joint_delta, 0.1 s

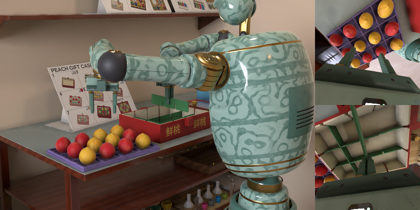R joints 115 11 -101 93 -109 97 -126, 485 2 124, -1 0 -100, -6 -100 0, 3. L joints 132 77 -113 115 134 -111 29, 445 388 159, 1 0 -100, -70 -71 0, 68. Torso joints 222. Base. Camera -762 1310 523, 69 -69 -22, -70 -71 0

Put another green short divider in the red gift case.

R499469498464507497455497 B500500500
